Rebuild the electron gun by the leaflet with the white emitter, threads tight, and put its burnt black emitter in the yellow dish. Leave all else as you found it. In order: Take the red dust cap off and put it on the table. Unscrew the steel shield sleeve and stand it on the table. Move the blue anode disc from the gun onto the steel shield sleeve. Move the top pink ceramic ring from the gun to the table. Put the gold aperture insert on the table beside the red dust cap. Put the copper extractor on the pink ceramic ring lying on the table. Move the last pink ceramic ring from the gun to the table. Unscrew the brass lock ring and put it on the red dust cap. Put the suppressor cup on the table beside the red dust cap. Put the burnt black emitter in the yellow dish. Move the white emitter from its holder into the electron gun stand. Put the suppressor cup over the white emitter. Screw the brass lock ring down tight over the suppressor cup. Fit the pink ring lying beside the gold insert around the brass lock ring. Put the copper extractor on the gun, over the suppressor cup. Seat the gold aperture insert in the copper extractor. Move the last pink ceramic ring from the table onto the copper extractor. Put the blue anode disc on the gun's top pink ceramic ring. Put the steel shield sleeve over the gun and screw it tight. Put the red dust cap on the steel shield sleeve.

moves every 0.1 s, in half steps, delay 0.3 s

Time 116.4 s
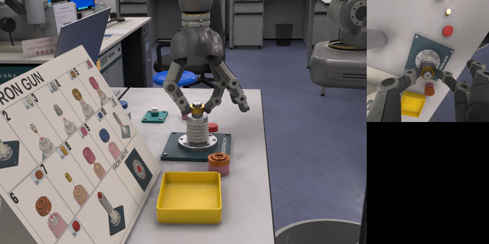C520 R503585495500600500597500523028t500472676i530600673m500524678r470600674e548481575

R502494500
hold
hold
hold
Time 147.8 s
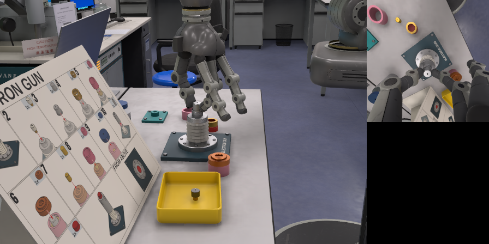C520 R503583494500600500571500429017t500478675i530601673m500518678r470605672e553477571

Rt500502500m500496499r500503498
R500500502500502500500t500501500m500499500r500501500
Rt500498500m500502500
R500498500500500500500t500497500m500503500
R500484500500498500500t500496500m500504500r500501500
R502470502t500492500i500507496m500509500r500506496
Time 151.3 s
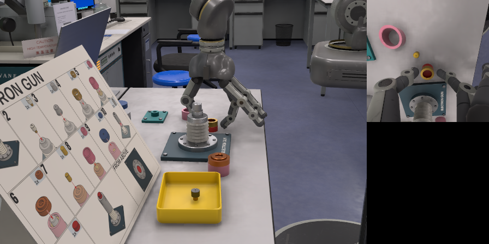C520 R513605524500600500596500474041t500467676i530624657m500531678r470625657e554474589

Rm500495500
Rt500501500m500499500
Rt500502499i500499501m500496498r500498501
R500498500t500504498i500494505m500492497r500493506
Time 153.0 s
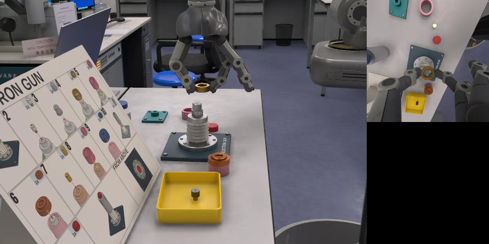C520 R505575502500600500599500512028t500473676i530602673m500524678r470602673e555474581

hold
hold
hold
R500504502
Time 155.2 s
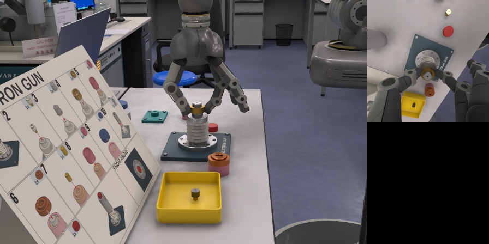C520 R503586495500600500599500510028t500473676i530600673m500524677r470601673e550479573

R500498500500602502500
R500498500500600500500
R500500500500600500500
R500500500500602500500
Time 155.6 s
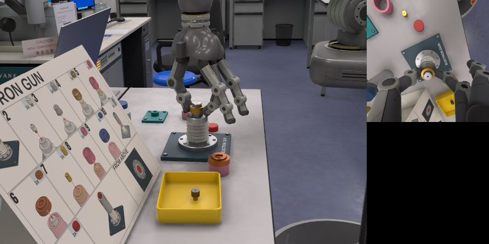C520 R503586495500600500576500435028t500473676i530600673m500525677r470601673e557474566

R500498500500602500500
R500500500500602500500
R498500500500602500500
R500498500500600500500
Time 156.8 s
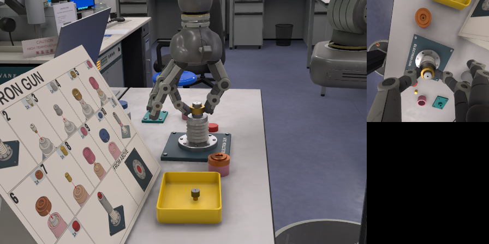C520 R503586494500600500400500494028t500473676i530600673m500524677r470601673e568471553

R500500502502606500500
R500500500502606500500
R500500500500608500500
R500500502500594500500
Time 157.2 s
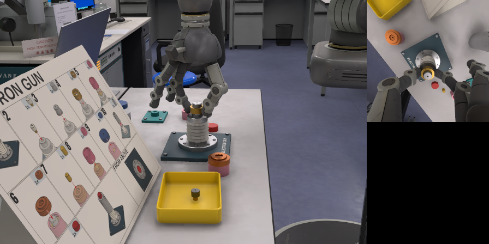C520 R503586495500600500427500568028t500473676i530600673m500524678r470601673e571470549

R500500500500552500500
R500500500
hold
hold
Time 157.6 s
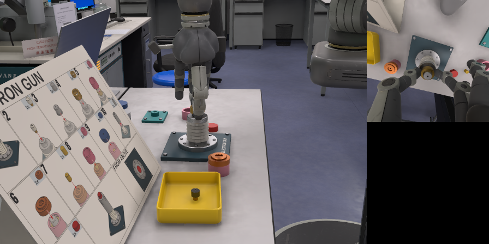C520 R503586495500600500497500600028t500472676i530600673m500524678r470601673e575471544

R500500500500502500500t500504499m500496499
Rt500501500m500499500
Rt500499500m500501500
R500500502500492500500t500497500m500502500
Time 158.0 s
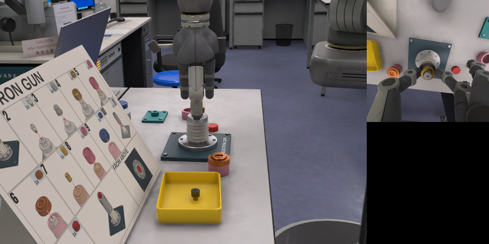C520 R503586495500600500504500600028t500473676i530600673m500524678r470601673e575471543

R500500502500452500500t500496500m500503500
R500500502500412500500t500496500m500504500
R500498502500396500500i500504498r500504498
R500498500500392500500i500513492r500514492
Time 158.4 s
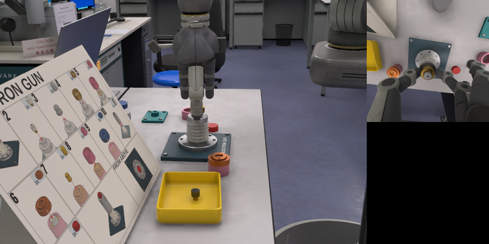C520 R503586495500600500502500600031t500471676i530600673m500526678r470601673e575471543

R500498498500392500500i500516490r500516490
R500498500498394500500i500515490r500516489
R500498500498396500500i500511492r500511491
R500498500500398500500i500509493r500508494
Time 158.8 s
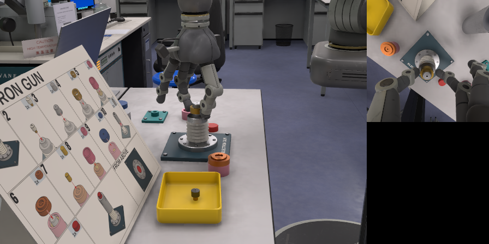C520 R503586495500600500433500574038t500468676i530605671m500529678r470605671e572470548

R500500498500398500500
R500500500500398500500r500504496
R502500502500398500500r500502498
R502500500500400498500
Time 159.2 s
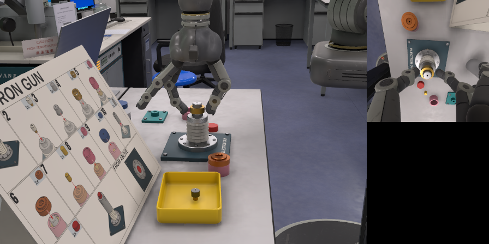C520 R502585495500600500400500503039t500467676i530621660m500530678r470621660e568470553

R502500498500398498500
R500500500500398500500
R500498500500398502500
R500498500500398500500
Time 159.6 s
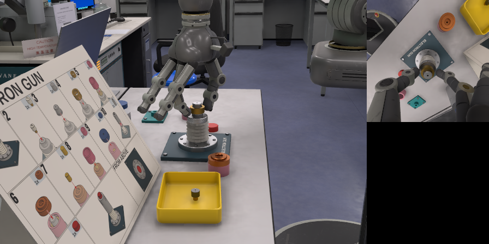C520 R503585495500600500428500431039t500467676i530624657m500530678r470624657e565471557

R500500500500400500500
R500500502500400500500
R502498502500398500500
R502498500500398500500
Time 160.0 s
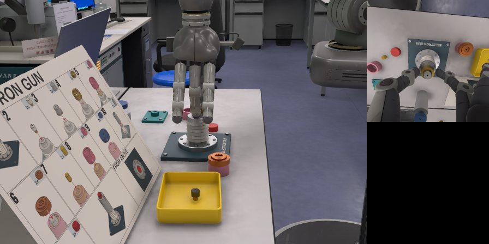C520 R503585494500600500500500400039t500467676i530624657m500530678r470624657e561472561

R500500500500400500500
R500500500500400500500
R500500500500398500500
R502500502500398500500
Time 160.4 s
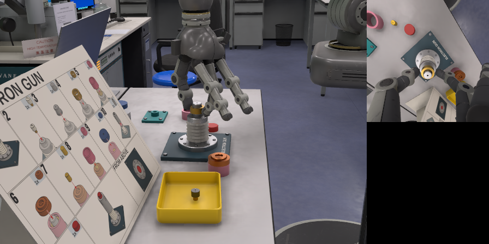C520 R503585495500600500571500429039t500467676i530624657m500530678r470624657e557474566

R502500502500408500500e472520530
R500498502500448500500
R498500502500486500500
hold
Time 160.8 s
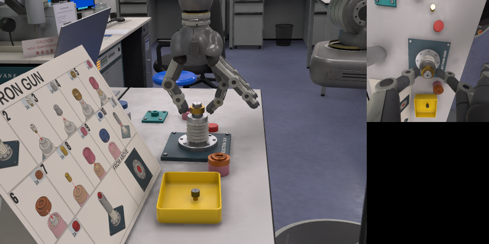C520 R503585495500600500600500501039t500467676i530624657m500530678r470624657e554476570

hold
Rt500506500m500495500
R500498500500500500500
Rt500506500m500495500
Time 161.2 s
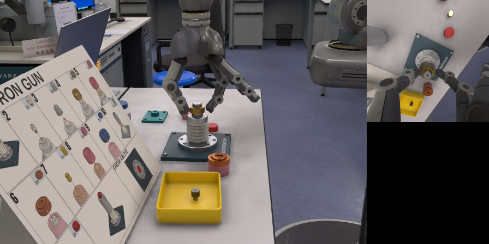C520 R503585495500600500597500524039t500467676i530624657m500530678r470624657e551478573

Rt500502500m500494500
Rt500502499m500498499
Rt500507498i500498502m500490497r500497503
Rt500513495i500494505m500482493r500493506
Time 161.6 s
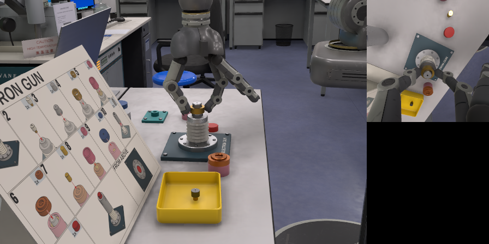C520 R503585495500600500597500524030t500472677i530624657m500525679r470624657e551478573

Rt500516494i500493506m500478491r500493506
R500500500500510500500t500515495i500492506r500492506
R502500500500548500500t500515495i500492506m500478492r500492506
R502498498500586500500t500512496i500492506m500483494r500492506e525482474
R500498498500600500500t500509497i500492505m500487496r500492505
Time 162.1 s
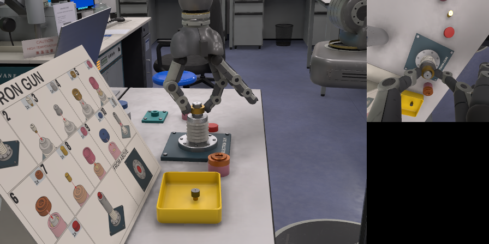C520 R503585495500600500597500524027t500473676i530620661m500524678r470619662e551478573

R500498498500602500500t500511497i500492505m500484495r500492505
R500500500500602500500t500513496i500492505m500481494r500492505
R498500500500602500500t500515495i500492505m500478492r500492505
R498498498502602500500i500493504
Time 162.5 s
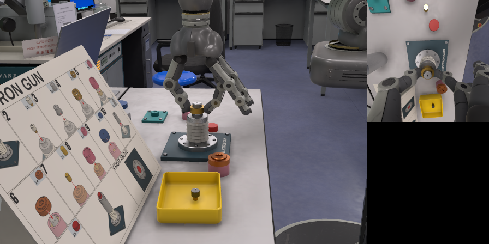C520 R503585495500600500595500470027t500473676i530610668m500524678r470610668e555476569

R498500500502602500500i500496502
R498500500500602502500r500499500
R498498500500602502500i500498500
R498498500500602500500
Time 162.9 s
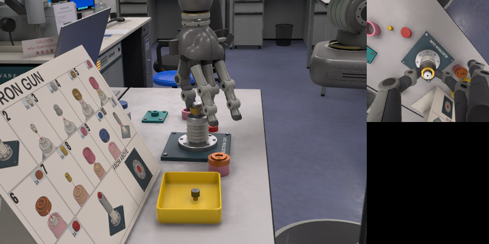C520 R503585495500600500545500411027t500474676i530601674m500524678r470601674e558474564

R498500500500602500500i500497501r500497501
R498500502500602500500i500497501
R498498502500602500500
R498498502500602500500r500497501
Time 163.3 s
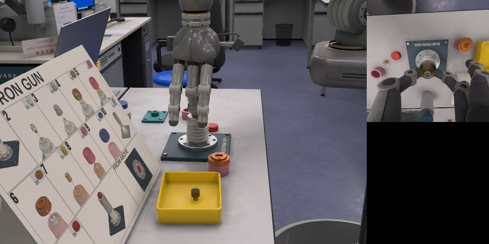C520 R503585494500600500468500405027t500473676i530598675m500523678r470599674e562472560

R498500502500602500500
R498500502500602500500
R500498502500602500500
R500500502500602500500
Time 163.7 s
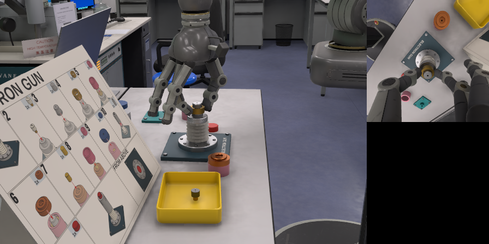C520 R503585494500600500410500456027t500473676i530595676m500523678r470596676e566471556

R500500502500602500500
R499498504502602500500
R500500502502604500500
R500500502500606500500
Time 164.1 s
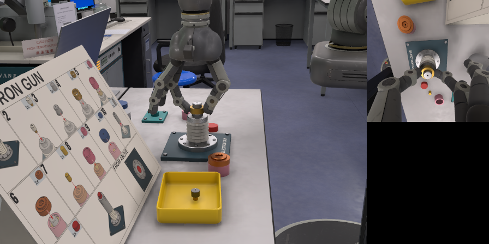C520 R503585494500600500406500534027t500473676i530595676m500523678r470594676e569470551

R502498502500606500500
R502500502500596500500
R500500502500556500500
R500498502500518500500
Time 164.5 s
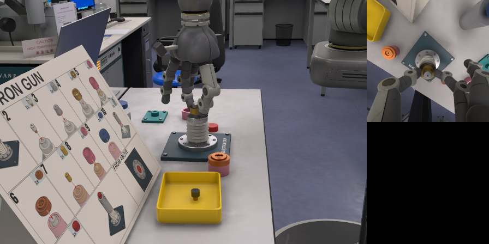C520 R503585495500600500459500591027t500473676i530595676m500523678r470594676e573470547

hold
hold
Rt500511497m500485495
Rt500503499m500495499
